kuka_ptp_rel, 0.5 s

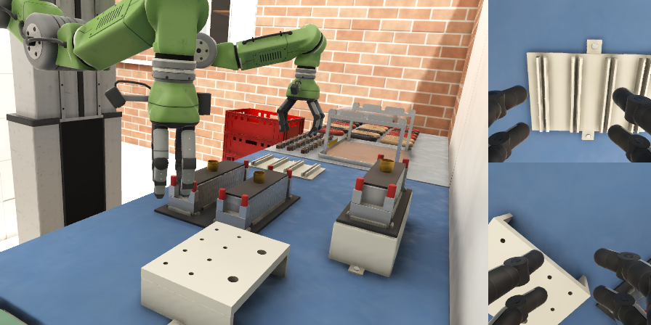R joints 7 -31 85 55 55 -141 -88, 450 -240 140, 0 1 -100, -71 70 1, 42, tips 18 -29 146, 18 29 147, -18 29 146, -18 -29 146. L joints 29 -31 90 48 50 -135 22, 412 382 138, 0 0 -100, -100 -1 0, 72, tips 19 44 147, 18 -44 146, -18 -44 147, -18 44 147. Torso joints 815. Base. Camera 792 -649 325, -46 85 -27, 87 49 8

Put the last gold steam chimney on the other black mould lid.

R: PTP_REL {A1 7.84, A2 1.93, A3 -1.56, A4 -0.01, A5 0.47, A6 -0.64, A7 -7.37}
R: GRIP(42.1)
L: GRIP(72.4)
